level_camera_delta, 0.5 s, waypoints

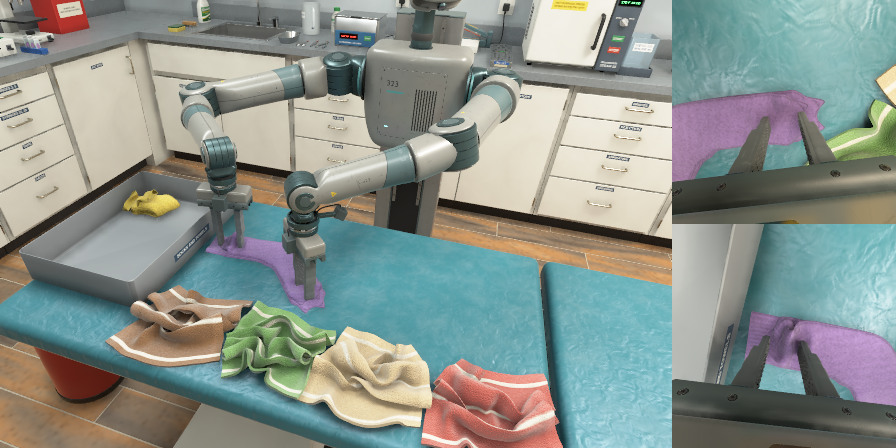R -265 703 948, 0 100 0, 99 0 -13, 44. L -56 703 773, 0 100 0, 45 0 -89, 43. Base. Camera 724, 1 56 83, 100 -3 0

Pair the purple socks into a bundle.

R490497501500500500512 L505498491500500500513 B500500500
